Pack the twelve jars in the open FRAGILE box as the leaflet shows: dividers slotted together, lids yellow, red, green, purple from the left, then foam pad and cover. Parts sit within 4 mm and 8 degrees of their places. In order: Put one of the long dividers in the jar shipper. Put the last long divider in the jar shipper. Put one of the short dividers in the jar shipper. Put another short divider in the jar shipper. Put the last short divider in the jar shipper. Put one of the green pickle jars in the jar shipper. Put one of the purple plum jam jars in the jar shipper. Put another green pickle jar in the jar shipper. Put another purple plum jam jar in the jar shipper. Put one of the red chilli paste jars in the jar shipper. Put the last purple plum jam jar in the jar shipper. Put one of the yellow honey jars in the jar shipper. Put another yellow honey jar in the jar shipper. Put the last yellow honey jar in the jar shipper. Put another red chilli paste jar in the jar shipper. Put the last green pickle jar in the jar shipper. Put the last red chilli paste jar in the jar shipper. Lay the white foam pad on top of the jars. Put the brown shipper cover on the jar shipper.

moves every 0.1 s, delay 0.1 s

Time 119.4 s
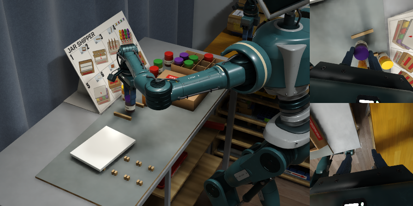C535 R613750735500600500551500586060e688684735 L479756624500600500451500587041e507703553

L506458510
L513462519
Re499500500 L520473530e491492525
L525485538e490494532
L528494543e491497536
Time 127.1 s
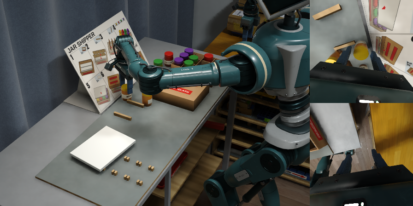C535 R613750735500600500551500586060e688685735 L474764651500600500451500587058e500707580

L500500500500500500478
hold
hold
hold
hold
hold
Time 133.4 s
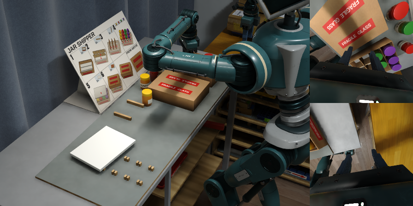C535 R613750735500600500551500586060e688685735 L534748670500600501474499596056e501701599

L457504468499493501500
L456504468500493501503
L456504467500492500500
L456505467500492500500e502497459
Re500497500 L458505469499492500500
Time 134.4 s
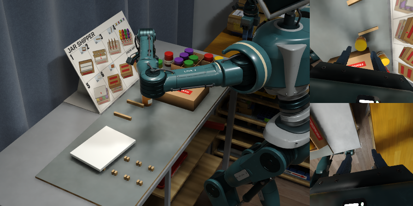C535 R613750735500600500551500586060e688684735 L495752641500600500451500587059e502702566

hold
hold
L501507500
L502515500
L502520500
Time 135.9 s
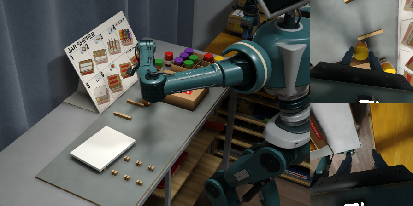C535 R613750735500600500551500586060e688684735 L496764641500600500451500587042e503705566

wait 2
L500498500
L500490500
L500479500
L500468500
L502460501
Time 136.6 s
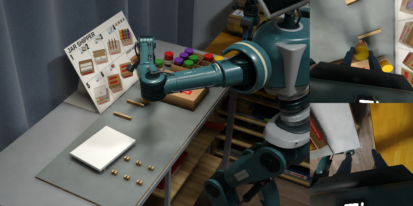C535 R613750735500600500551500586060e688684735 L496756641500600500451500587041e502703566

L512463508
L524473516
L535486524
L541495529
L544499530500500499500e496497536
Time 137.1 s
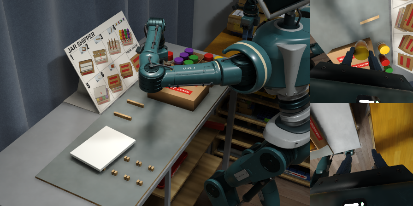C535 R613750735500600500551500586060e688684735 L510744650499600500451500587041e500700577

L546500530e498497539
L546500531e502498542
L545500531e504499545
L545499531e507497546
L545499530
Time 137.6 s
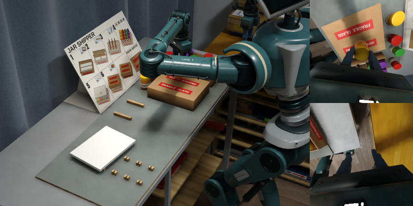C535 R613750735500600500551500586060e688684735 L534744667500600500451500587041e502699600

L545499530
L545500530
L545500531
L544499530
L542499529
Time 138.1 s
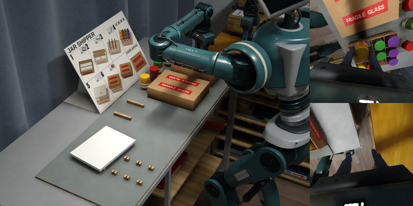C535 R613750735500600500551500586060e688684735 L558744684500600500451500587041e512698626

L539501526e525495534
L526505517e517499521
Re500499500 L513509509e509504510
L504507503
hold
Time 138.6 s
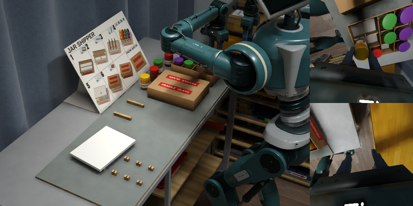C535 R613750735500600500551500586060e688684735 L570746692500600500451500587041e520698637

hold
L500499500
L500500500
L500504500
L500510500
L500514500
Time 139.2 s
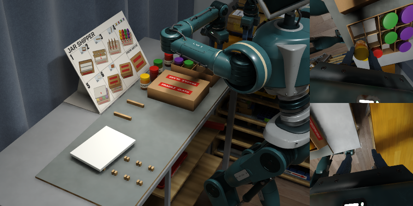C535 R613750735500600500551500586060e688684735 L570748692500600500451500587041e520700636

L500516499
L500519500
L500521500
L500518500
L500512500500500500510
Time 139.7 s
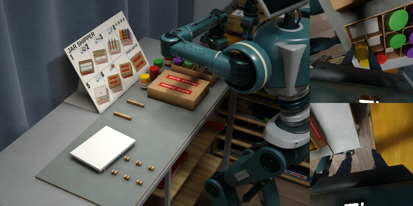C535 R613750735500600500551500586060e688684735 L570758692500600500451500587041e520705636

L500506500500500500506
hold
hold
L500498500
L500489500
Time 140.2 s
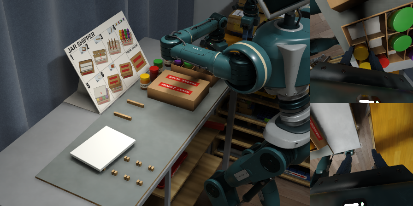C535 R613750735500600500551500586060e688684735 L570760692500600500451500587047e520706636

L498479499
L488472497500501500500
L476471494500502500504
L462482490500504500500
L451494487500506500500e477496469
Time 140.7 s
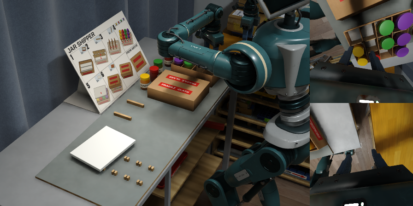C535 R613750735500600500551500586060e688684735 L560748689500600500454500589051e515700630

L446499486500506500500e478497465
L445500486500506500504e481498465
L444500486500505500500
L444501486500505500500
L446500486500506501500
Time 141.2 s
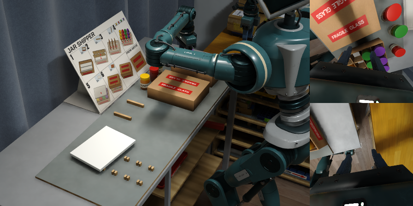C535 R613750735500600500551500586060e688684735 L531748681501600501464500593055e505700611

L446500486500506501504
L446500486500506500500
L445501486499505500500
L450505487500504501500e496498483
L456509489500504501500
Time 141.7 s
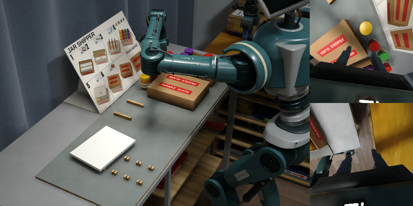C535 R613750735500600500551500586060e688684735 L502748674501600500473500596059e501700599

L467510492
L479510495
L491507497
hold
L500500500
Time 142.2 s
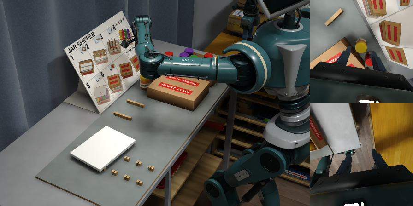C535 R613750735500600500551500586060e688684735 L492752671500600500475500597059e501702596

hold
L500501501
L502507501
L503515501
L502520501
L501521501
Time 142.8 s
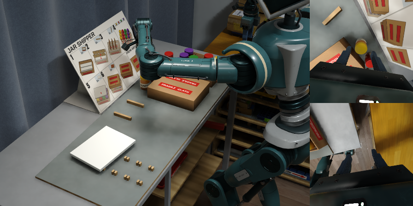C535 R613750735500600500551500586060e688684735 L493758671500600500475500597059e501704597

L501518500
L500514500
L500507500
hold
hold
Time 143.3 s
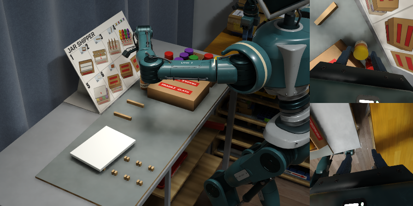C535 R613750735500600500551500586060e688684735 L493764672500600500475500597059e501707597

L500500500500500500477
hold
hold
hold
hold
hold
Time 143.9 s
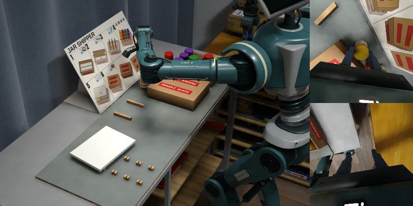C535 R613750735500600500551500586060e688684735 L493764672500600500475500597041e501707597

L500499500
L500490500
L500479500
L501466500
L504460500e499480501
L518464502500498500500
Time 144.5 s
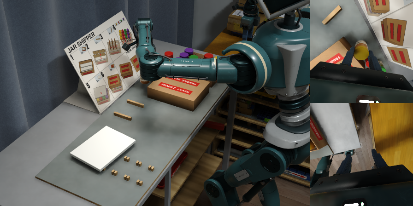C535 R613750735500600500551500586060e688684735 L494751672500600500475500597041e501701597

L534473504500496500500
L546486506500495500500
L553495507500494499500
L555500507500493499500
L555500507500493500500e505497520
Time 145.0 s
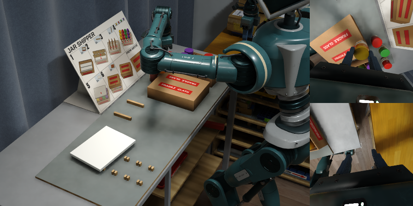C535 R613750735500600500551500586060e688684735 L518744675500600501465499594041e502699602

L555500507500494500500
L555500508500494499500
L555500507500494499500
L554500507499494499500
L551502506500495499500
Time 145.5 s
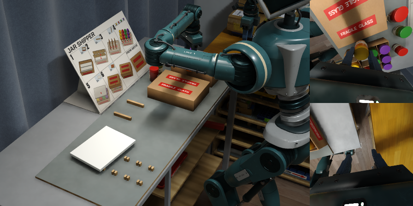C535 R613750735500600500551500586060e688684735 L548744679500600500455500589041e507698616

L546504506500496500500
L535506504500497500500e513499523
L523506503e508500514
Re500502500 L510504501e504501506
Le500501500
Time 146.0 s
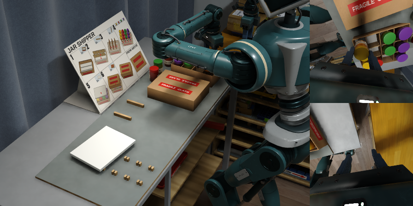C535 R613750735500600500551500586060e687684735 L564747681500600500451500587041e512698627

hold
L500499500
hold
L500504500
L500509500
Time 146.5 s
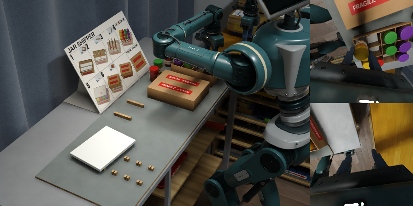C535 R613750735500600500551500586060e688685735 L564747681500600500451500587041e512699626

L500514500
L500517500
L500519500
L500520500
L500517500
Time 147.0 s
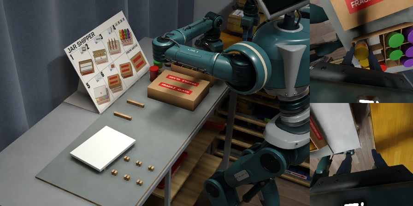C535 R613750735500600500551500586060e688685735 L564757681500600500451500587041e512704626

L500511500500500500510
L500506500500500500507
hold
hold
L500498500
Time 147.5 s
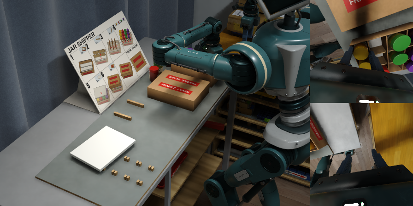C535 R613750735500600500551500586060e688685735 L564760681500600500451500587048e512706626

L500491500
L498482500
L492473500500501500500
L483470502500502500500
L468482504500504500500
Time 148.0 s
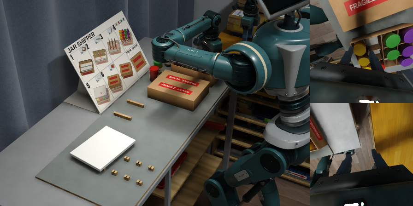C535 R613750735500600500551500586060e688685735 L560749681500600500452500588048e511700624

L455497505500506500500e489495480
L448504505500506500500
L448505506500506500500
L449505506500506500500
L449504506500506501500
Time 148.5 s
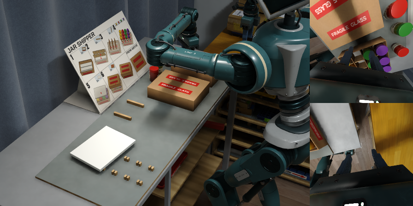C535 R613750735500600500551500586060e688684735 L534750684501600500462500593048e506700614

L448504506500506501500
L449504506500507501500
L452504505501506500500
L458504505501505500500
L468503504500504501500
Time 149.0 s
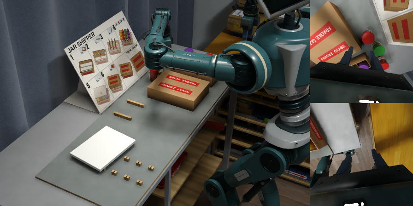C535 R613750735500600500551500586060e688684735 L508752687501600500473500596048e505702612

L479502503500503501500
L490501501e500496501
hold
L500499500
hold
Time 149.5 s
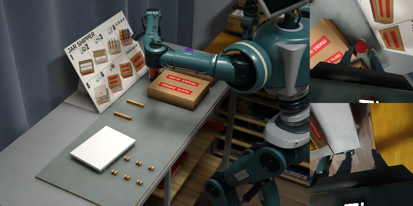C535 R613750735500600500551500586060e688684735 L502752687500600500475500597048e505701612

L501501500
L502507501
L503515501
L503520501
L501520500
L501518500
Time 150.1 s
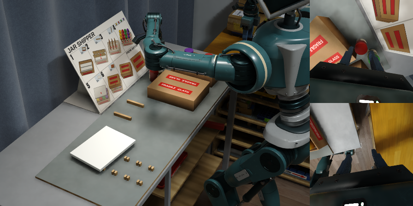C535 R613750735500600500551500586060e688684735 L503759688500600500475500597048e505704612

L500514500
L500508500
hold
hold
L500500500500500500489
